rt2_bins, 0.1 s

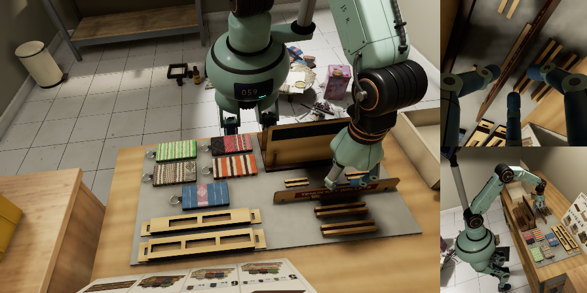R 541 118 92, -1 0 -100, 100 0 -1, 36, tips 0 -26 147, 22 13 147, -22 13 147. Base. Camera 845 -143 612, -65 -1 -76, 9 99 -8

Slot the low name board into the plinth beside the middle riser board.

0 129 128 125 128 128 128 191 128 128 128 128 128 128 128 128 128 128 128 128
